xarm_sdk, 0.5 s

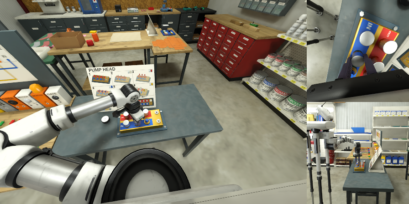R 555 50 85, 0 1 -100, 81 58 1, 33. Base. Head -7 50. Camera 246 -10 607, 64 -8 -76, -12 -99 0
arm.set_servo_cartesian([555.3, 50.3, 85.5, 179.6, -0.1, 125.4])
arm.set_gripper_position(253)
base.move(0.0, 0.0, 0.0)
head.move(-7.1, 49.6)

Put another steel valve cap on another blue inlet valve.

arm.set_servo_cartesian([554.2, 50.4, 82.4, 179.8, -0.8, 56.1])
arm.set_gripper_position(173)
base.move(0.0, -0.1, 0.0)
